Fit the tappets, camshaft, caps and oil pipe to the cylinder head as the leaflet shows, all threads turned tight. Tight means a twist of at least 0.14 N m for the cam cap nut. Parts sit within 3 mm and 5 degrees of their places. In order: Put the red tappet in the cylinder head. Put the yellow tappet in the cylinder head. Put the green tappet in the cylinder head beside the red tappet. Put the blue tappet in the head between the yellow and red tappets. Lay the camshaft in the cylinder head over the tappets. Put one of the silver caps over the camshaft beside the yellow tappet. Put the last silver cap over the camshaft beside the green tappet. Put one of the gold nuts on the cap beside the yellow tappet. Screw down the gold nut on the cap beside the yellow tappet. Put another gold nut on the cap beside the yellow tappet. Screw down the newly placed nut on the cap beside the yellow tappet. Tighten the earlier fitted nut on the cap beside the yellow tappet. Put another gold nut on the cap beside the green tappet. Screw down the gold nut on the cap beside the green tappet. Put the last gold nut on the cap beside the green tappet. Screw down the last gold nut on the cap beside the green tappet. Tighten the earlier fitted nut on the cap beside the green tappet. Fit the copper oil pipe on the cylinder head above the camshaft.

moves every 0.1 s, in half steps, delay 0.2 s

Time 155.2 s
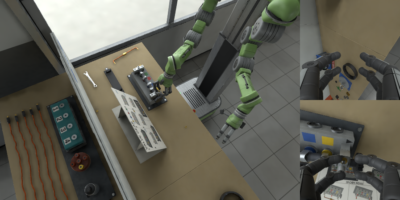C562 R525746394475594476570500429021t518480632i518517631m482517631r482483631e579704473 L606727312463575444560565547040t518528647i518472647m482473647r482528646e649702418

R474498506t500498501
R480498496
R480498496
R481500494t500499501
R485502492i500496499
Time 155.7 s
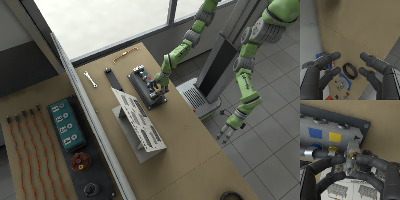C562 R518746395476594476570500428020t518484630i518520631m482517631r482483631e576703473 L606727312463575444560565547040t518528647i518472647m482473647r482528646e650702418

R505502482i500495499
R525500474i500496499
R534498483i500499500
R530496501
R524498513i500501500
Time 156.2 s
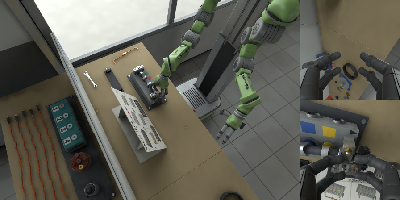C562 R519747390475594476570500428017t518483631i518516630m482517631r482483631e575702470 L606727312463575445560565547040t518528647i518472647m482473647r482528646e649702418

R525502514t500503498
R528504511t500506497
R524504508
R507504514t500509496
R491500522t501510495
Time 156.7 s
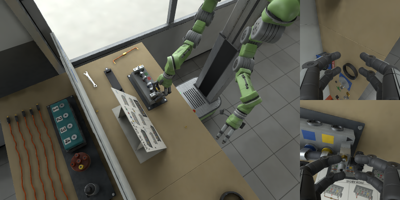C562 R524746393475594476570501428024t518477633i518517630m482517631r482483631e578703472 L606727312463575444560565547040t518528647i518472647m482473647r482528646e649702418

R487498520t500503498
Rt500498501
R498498505
hold
hold
